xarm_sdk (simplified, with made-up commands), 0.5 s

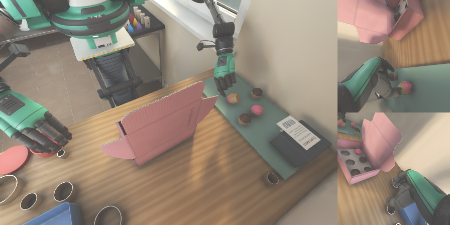R 508 -222 1050, 11 6 -99, 84 53 13, 40, tips 15 19 124, 21 74 126, 4 74 125, -13 75 122, -28 77 109. L 524 364 943, 43 30 -85, -57 82 1, 35, tips 15 -12 124, 15 -81 126, 6 -44 74, -10 -40 66, -21 -39 60. Base. Camera 807 -61 1397, -52 28 -81, 48 88 0
right.set_servo_cartesian([507.5, -222.1, 1050.4, 172.5, 0.4, 121.9])
right.set_gripper_position(354)
right.move_thumb(15.0, 19.2, 124.4)
right.move_index(20.8, 74.0, 125.7)
right.move_middle(4.2, 74.5, 125.1)
right.move_ring(-12.7, 74.9, 121.7)
right.move_little(-27.7, 77.0, 109.3)
left.set_servo_cartesian([524.0, 363.5, 942.9, 179.5, 31.5, -145.7])
left.set_gripper_position(309)
left.move_thumb(15.0, -12.4, 124.2)
left.move_index(14.8, -80.9, 125.5)
left.move_middle(6.2, -43.7, 74.1)
left.move_ring(-9.8, -40.3, 65.9)
left.move_little(-21.0, -39.5, 59.5)
base.move(0.0, 0.0, 0.0)

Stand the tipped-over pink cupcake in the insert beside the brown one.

right.set_servo_cartesian([507.8, -222.2, 1050.3, 172.5, 0.5, 121.9])
right.move_thumb(15.2, 19.7, 124.3)
right.move_index(21.3, 73.2, 125.1)
right.move_middle(4.2, 74.3, 125.2)
right.move_ring(-12.7, 74.7, 121.7)
right.move_little(-27.7, 76.9, 109.3)
left.set_servo_cartesian([523.8, 391.6, 932.9, 179.4, 32.0, -145.4])
left.set_gripper_position(310)
left.move_thumb(15.2, -12.5, 124.2)
left.move_index(14.8, -81.1, 125.6)
left.move_middle(6.2, -43.7, 73.4)
left.move_ring(-9.8, -40.3, 65.6)
left.move_little(-20.7, -39.5, 59.7)
base.move(0.1, 0.0, 0.0)
